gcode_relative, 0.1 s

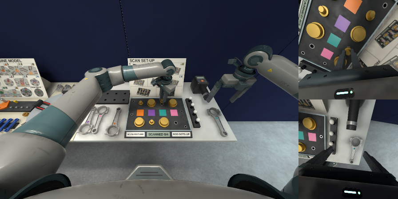R 505 -418 154, 0 0 -100, 0 -100 0, 128. L 592 -98 50, 0 0 -100, 77 64 0, 20. Base. Head 0 50. Camera 133 -3 603, 64 0 -77, 0 -100 0

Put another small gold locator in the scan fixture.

T2 G91 G1 X-0.3 Y0.0 Z-4.7 A0.0 B0.0 C0.0 S0.0
